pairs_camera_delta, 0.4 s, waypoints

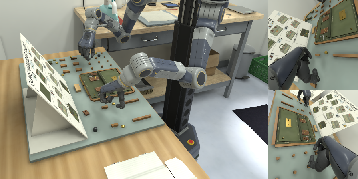R -231 -160 1278, -2 85 53, -25 51 -82, 11, tips 18 29 107, 18 65 108, 7 44 73, -10 41 64, -22 40 58. L -91 68 967, -11 90 41, 89 28 -37, 26, tips 17 -19 106, 17 -75 107, 6 -44 74, -10 -40 66, -21 -39 60. Base. Camera 640, 4 -84 -55

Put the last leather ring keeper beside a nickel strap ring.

R: position x=-12 y=-28 z=+25 rotation rx=+0.4 ry=+12.8 rz=+9.0 grip=+1 thumb thumb_x=+0 thumb_y=+0 thumb_z=+0 index index_x=+0 index_y=+1 index_z=+0 middle middle_x=+0 middle_y=+0 middle_z=+0 ring ring_x=+0 ring_y=+0 ring_z=+1 little little_x=+1 little_y=-1 little_z=+1 | L: position x=-86 y=+11 z=-3 rotation rx=-4.2 ry=+16.8 rz=+14.6 grip=-1 middle middle_x=+0 middle_y=+0 middle_z=+0 ring ring_x=+0 ring_y=+0 ring_z=+0 little little_x=+0 little_y=+0 little_z=+0 | base forward=+0 left=+0 turn_left=+0.0
